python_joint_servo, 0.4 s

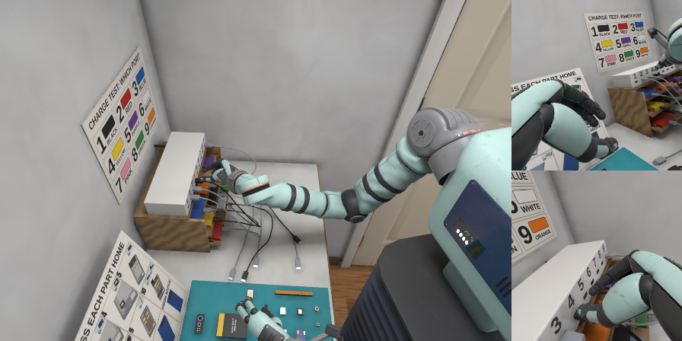R joints 17 11 10 101 -21 -85 146, 526 -462 215, 83 -30 -48, -31 -95 5, 7, tips 13 25 105, 13 54 106, 5 36 58. L joints 50 38 -66 103 20 -19 83, 453 -66 208, 2 -72 -69, -78 42 -47, 26, tips 13 -20 104, 18 -58 105, 4 -58 105. Torso joints 325. Base. Camera 509 192 875, -14 -69 -71, -98 19 0
right.servo_j([0.304, 0.188, 0.179, 1.755, -0.372, -1.482, 2.553])
right.gripper.move(0.007)
right.move_thumb(0.013, 0.025, 0.105)
right.move_index(0.013, 0.054, 0.106)
right.move_middle(0.005, 0.036, 0.058)
left.servo_j([0.871, 0.664, -1.157, 1.805, 0.357, -0.333, 1.456])
left.gripper.move(0.026)
left.move_thumb(0.013, -0.020, 0.104)
left.move_index(0.018, -0.058, 0.105)
left.move_middle(0.004, -0.058, 0.105)
torso.move(0.325)
base.move(0.000, 0.000, 0.000)

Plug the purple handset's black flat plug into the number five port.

right.servo_j([0.187, 0.227, 0.247, 2.045, -0.033, -1.590, 2.286])
right.gripper.move(0.011)
right.move_thumb(0.013, 0.022, 0.104)
right.move_index(0.013, 0.057, 0.105)
right.move_middle(0.005, 0.036, 0.061)
left.servo_j([0.870, 0.663, -1.157, 1.804, 0.356, -0.332, 1.455])
left.move_index(0.018, -0.059, 0.105)
